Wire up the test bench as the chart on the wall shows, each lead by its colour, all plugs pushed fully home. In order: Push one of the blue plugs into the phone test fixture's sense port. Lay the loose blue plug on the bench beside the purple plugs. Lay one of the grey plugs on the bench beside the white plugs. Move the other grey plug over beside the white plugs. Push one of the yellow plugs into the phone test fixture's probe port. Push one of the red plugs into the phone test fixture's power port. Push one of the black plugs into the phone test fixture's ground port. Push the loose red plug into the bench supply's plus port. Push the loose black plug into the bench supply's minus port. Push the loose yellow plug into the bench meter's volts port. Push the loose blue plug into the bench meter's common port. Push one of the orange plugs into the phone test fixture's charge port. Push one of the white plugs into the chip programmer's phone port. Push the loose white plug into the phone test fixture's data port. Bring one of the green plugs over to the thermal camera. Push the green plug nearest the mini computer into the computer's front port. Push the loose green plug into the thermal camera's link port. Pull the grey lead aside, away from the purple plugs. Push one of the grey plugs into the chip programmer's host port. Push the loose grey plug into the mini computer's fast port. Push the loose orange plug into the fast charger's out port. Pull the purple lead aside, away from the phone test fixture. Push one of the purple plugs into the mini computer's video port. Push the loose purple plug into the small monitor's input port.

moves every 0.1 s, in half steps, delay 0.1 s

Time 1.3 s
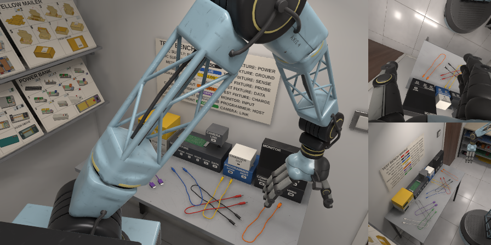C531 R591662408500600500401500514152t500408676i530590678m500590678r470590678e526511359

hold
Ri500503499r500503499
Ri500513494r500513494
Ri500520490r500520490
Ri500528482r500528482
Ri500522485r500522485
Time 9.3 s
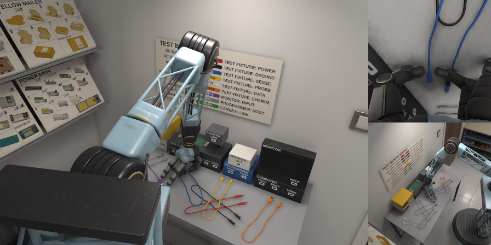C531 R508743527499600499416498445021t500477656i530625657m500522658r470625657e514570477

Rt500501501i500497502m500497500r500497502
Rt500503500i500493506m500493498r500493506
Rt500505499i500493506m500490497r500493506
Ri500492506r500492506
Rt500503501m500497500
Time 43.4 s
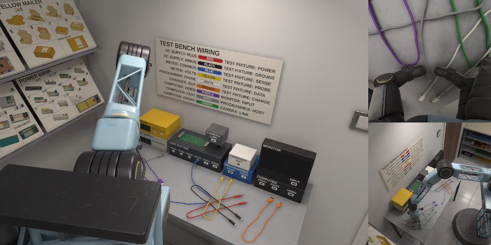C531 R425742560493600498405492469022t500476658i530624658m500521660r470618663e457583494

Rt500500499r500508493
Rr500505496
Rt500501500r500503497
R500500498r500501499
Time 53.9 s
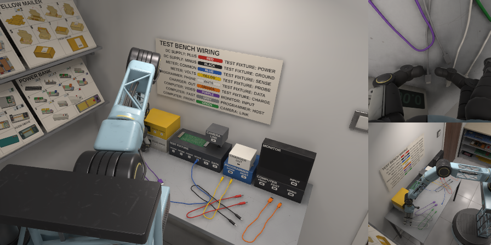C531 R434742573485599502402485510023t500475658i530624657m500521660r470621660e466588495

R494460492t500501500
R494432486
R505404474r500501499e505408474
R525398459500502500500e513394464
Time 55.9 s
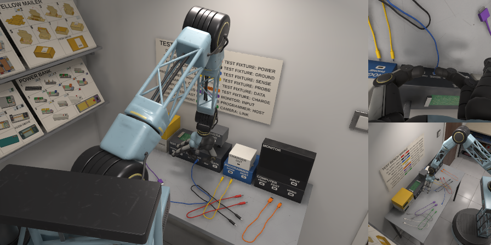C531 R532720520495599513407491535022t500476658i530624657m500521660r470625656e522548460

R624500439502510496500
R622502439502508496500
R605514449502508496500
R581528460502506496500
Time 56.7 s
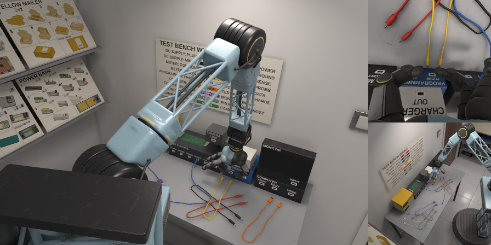C531 R559727508499599516409492541022t500476658i530624657m500521660r470625656e541555449

hold
hold
hold
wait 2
R500524496500502500500
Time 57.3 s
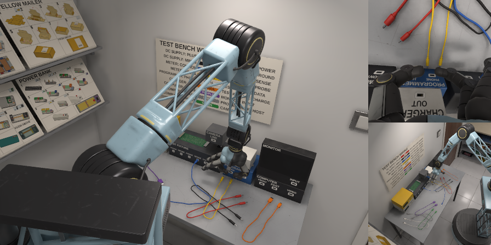C531 R559727508499599516409493541022t500476658i530624657m500521660r470625656e540554449

R498550494500504500500
R496570494500506500500
R496566496
R496550498500502500500
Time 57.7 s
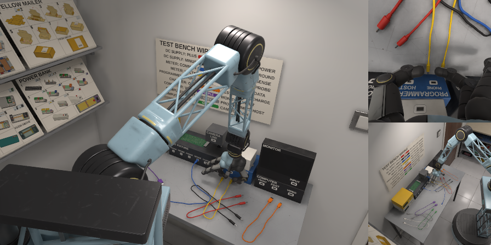C531 R559737507499599516410493544022t500476658i530624657m500521660r470625656e542564453

R500530500
R500516500
R498510500
R498510500
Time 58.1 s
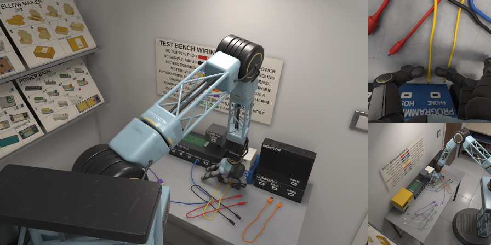C531 R558743506500599515411493544021t500477657i530624657m500521660r470625656e543567455

hold
hold
hold
Rt500498503
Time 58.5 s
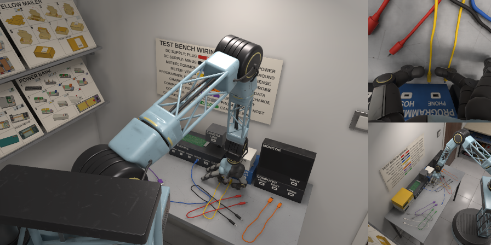C531 R559743506500599515411493544021t500477656i530624657m500521660r470625656e542567455

hold
Rt500498504
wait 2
R496506500t500501502m500497500
R496504500t500503501m500495500
Rt500504501
Rm500495500
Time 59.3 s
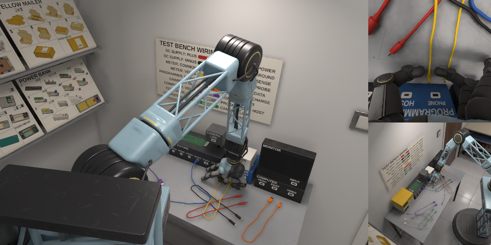C531 R558743506500599515411493544017t500478657i530624657m500518660r470625656e542567455

R498504500t500503501m500495500
Rt500503501m500495500
Rm500495500
Rt500503501m500495500
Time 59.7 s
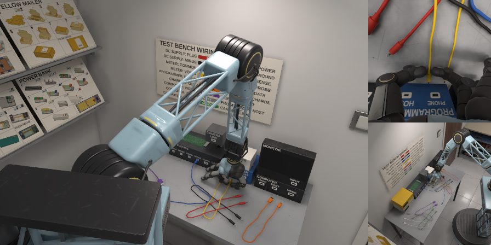C531 R558743506500599515411493544007t500482657i530624657m500513660r470625656e542567455

Rt500503501m500495500
Rt500504501m500496500
Rt500504501m500495500
Rt500504500m500495500
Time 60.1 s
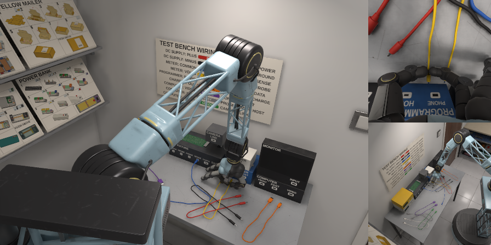C531 R558743506500599515411493544000t500486657i530624657m500508660r470625656e543567455

Rt500499500m500499499
R498504500t500502499i500499502m500496498r500498502
R498496500t500503498i500496503m500494496r500495505
R498488500i500494505m500494497r500493506
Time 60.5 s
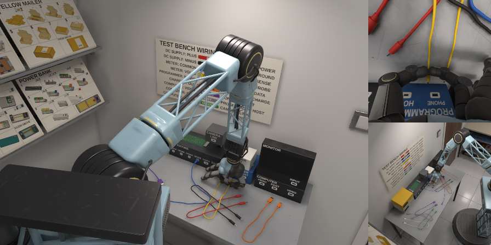C531 R558743507500599515411493544000t500486657i530623658m500507660r470624658e543567455

R500476500i500492506r500493506
R500468500t500503499i500493505r500493505
R500466500i500493505m500496498r500494504
R500468500i500495504
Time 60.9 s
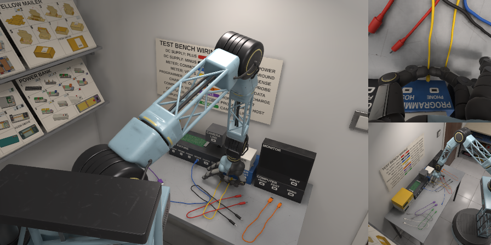C531 R558737507500599516411493544000t500486658i530614664m500507660r470614665e542562453

R500474500i500496503r500495504
R498480500i500495503r500494504
Ri500495503r500495503
R500496500r500499500
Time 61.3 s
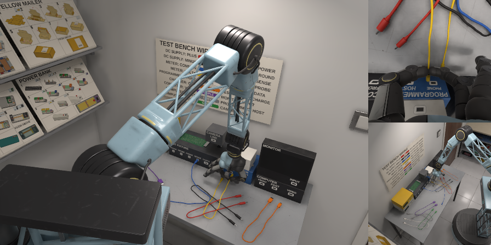C531 R558733507500599516411493544000t500486658i530610668m500507661r470609669e541558451

Rr500499500
hold
hold
Rt500504498m500493496
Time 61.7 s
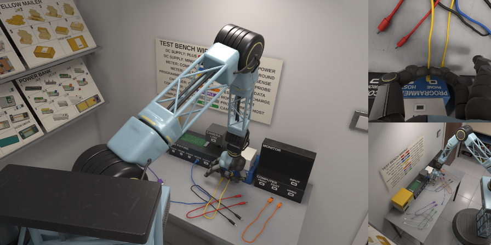C531 R558733506499599516411493544000t500486658i530607669m500507661r470607670e541558451

Rt500506497i500496503m500490494r500496502
Ri500494504r500493504
Ri500493504r500493504
Ri500492504m500490494r500493504
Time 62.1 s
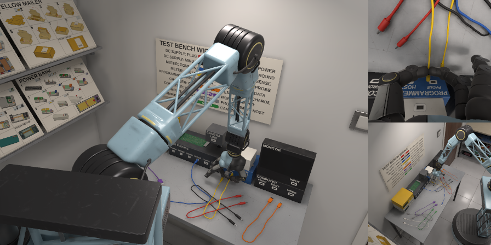C531 R558733506499599516411493544000t500486658i530602673m500507661r470601673e541558451

Ri500494503r500494503
Ri500509495r500508496
Ri500512493r500512493
Ri500512493r500512493
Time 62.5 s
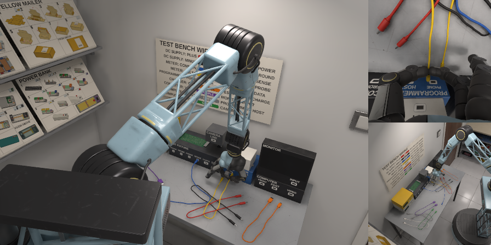C531 R558733506499599516411493544000t500486658i530605671m500507661r470605671e541558451

Ri500512492r500512492
Ri500512492r500512492
Ri500511491r500511491
Ri500510491r500511491
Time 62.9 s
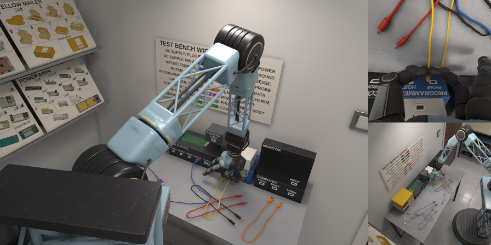C531 R558733506499599516411493544000t500486658i530619662m500507661r470619662e541558451

hold
hold
hold
R486474492
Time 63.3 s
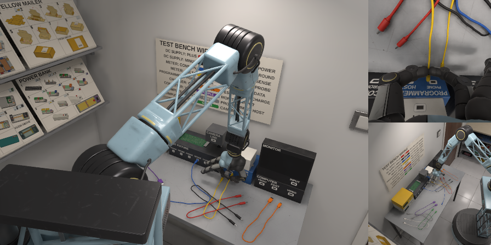C531 R558733506499599515411493544000t500486658i530626655m500507661r470626655e541558451

R468448483498498500500
R438426482496498500500
R412428486
R392444499
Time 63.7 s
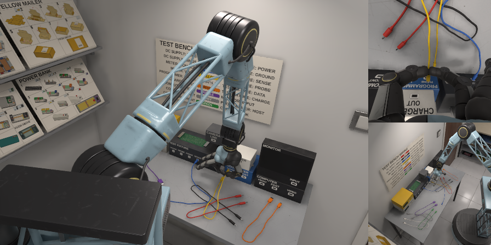C531 R544719503500599514410493543000t500486658i530626655m500507661r470626655e532545450

R380460507
R376470515498502500500
R375476519
R379488535500502500500
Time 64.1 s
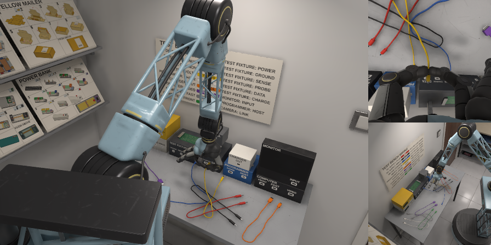C531 R522713505500599514411494544000t500486658i530626655m500507660r470626655e512536456

R389500553502500498500
R400518571502498498500
R412530584502496498500
R422536590504496498500
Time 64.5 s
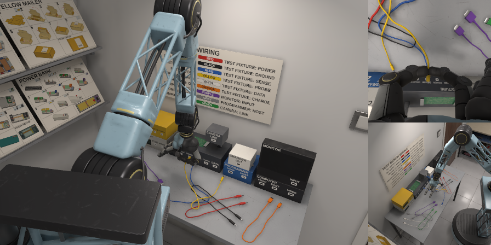C531 R499717521501599515410494543000t500486658i530626655m500507660r470626655e494539467

R430540588504496498500e420550560
R444546577504496496500e433554554
R462552563e457558547
R487554542e485554536
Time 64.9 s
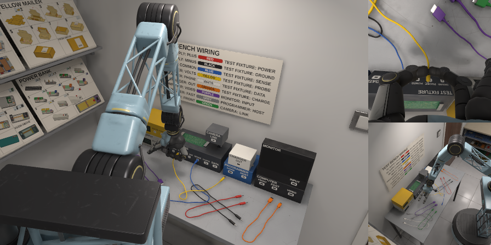C531 R489727535503599517409496542000t500486658i530626655m500507660r470626655e481550478

R503550526e501550528
R508542516
R506532510
R504518504
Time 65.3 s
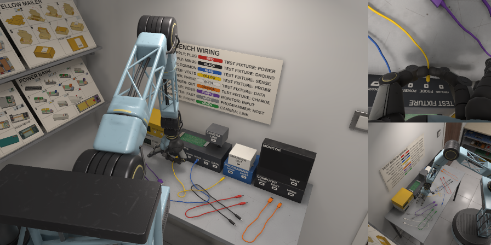C531 R490735539503599517409495542000t500486658i530626655m500507661r470626655e481559483

hold
R500500500502500500500
R500500500
hold
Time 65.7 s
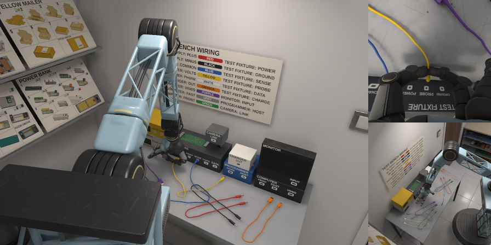C531 R490736539503598518409495541000t500486658i530626655m500507660r470626655e482560484

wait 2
R506498508i500498502r500502498
R514496518
R517496522
R515498520r500502498
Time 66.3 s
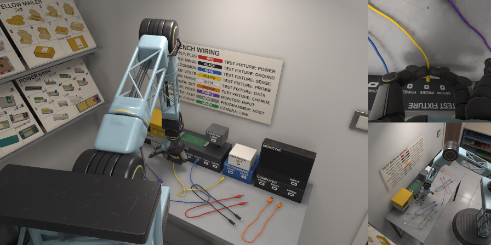C531 R492735541503598518409495541000t500486658i530624657m500507660r470628654e483560484

R512500516
R506504508
R502506504
R500504504
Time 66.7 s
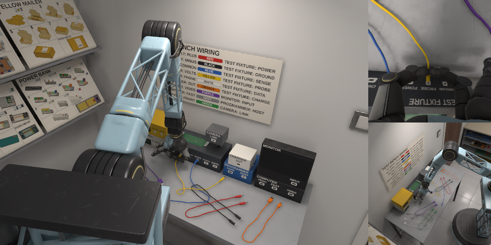C531 R494736544503598518409495541000t500486658i530624657m500507660r470629653e484562484

R502500506
R504498506
R506498508
R506500508
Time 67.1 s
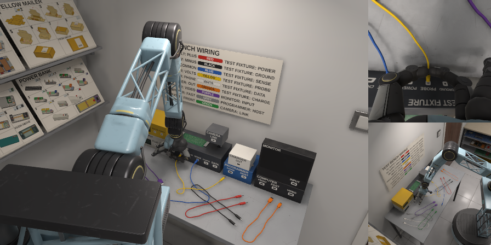C531 R494736545503598518409495541000t500486658i530624657m500507660r470629653e485562484

R502500510
R498498510
R496496512
R498496512
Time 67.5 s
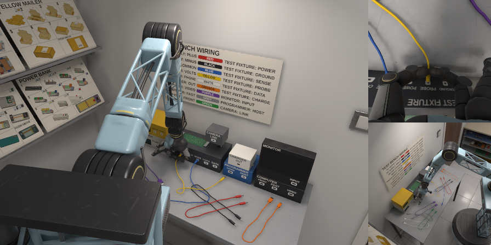C531 R494736546503598517409495542000t500486658i530624657m500507660r470629653e484563484

hold
hold
hold
hold
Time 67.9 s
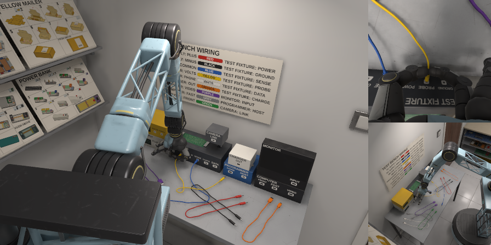C531 R494736546503598517409495542000t500486658i530624657m500507661r470629653e484563485

hold
R504498508i500502499r500498502
R506496512
R506496514i500502499
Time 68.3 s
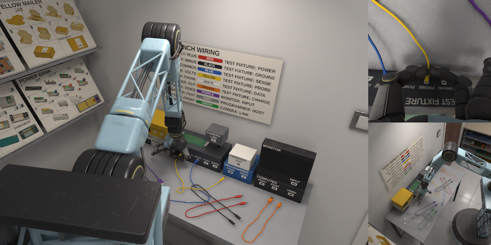C531 R494736547503598517409495542000t500486658i530626656m500507661r470628654e484563485

R508496516r500498502
R510496516
R512496518i500502498r500499501
R510494516
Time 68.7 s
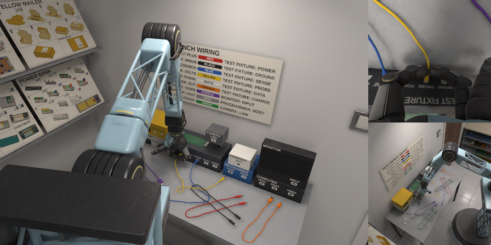C531 R494735548503598517409495542000t500486658i530625657m500507660r470626655e484563485

hold
hold
hold
hold
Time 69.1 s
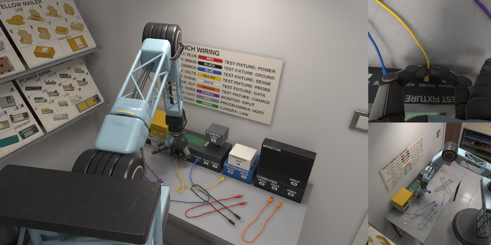C531 R494735548502599517409495542000t500486658i530626656m500507660r470626655e485563485

R502498504
R500500500
R500500498
hold
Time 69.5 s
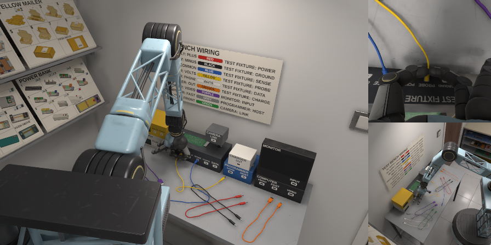C531 R494735548503598518409495542000t500486658i530626656m500507660r470626655e484563485

R500500500
hold
hold
hold
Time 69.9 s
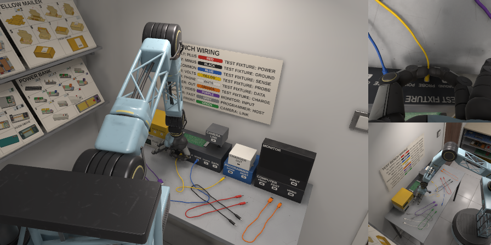C531 R494735548503598518409495542000t500486658i530626656m500507660r470626655e484563485

hold
Rt500500499i500499501m500506500r500498501
Rt500496499m500511499
Rt500492499i500499501m500517499
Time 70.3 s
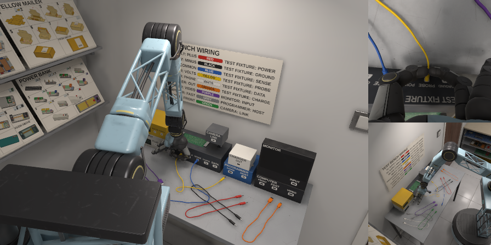C531 R494735548503598518409495542002t500485658i530626656m500510660r470624657e484563485

Rt500488500
Rt500492501m500507501
Rt500496501m500501501
hold
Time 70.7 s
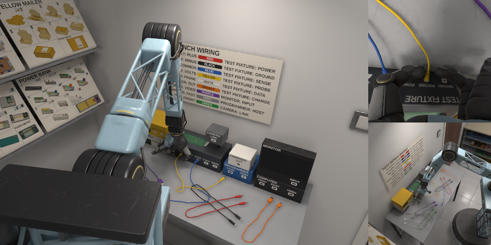C531 R494735548503598518409495541024t500476658i530625657m500522660r470624657e484563485

hold
R500500498t500501500
hold
R498500498
R498498498
R498496496
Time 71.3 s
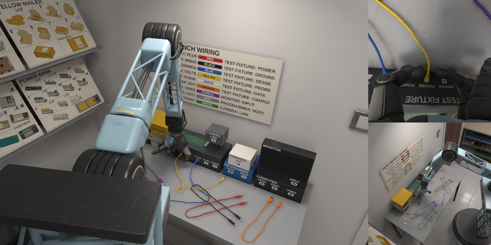C531 R494735548503598518409495541022t500476658i530625657m500522660r470624657e484563485

R498492496
R498474496
R500448498
R514432484498506500500
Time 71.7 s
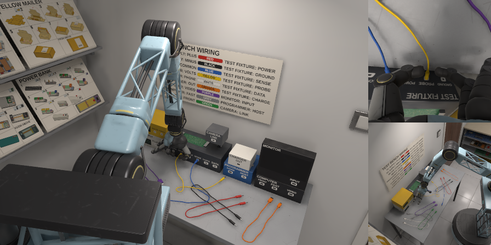C531 R494728547503598518409495542022t500476658i530625657m500522660r470624657e484558482

R541432457496514502500
R568452434494522502500
R584476418494528502500
R588496412492530502500
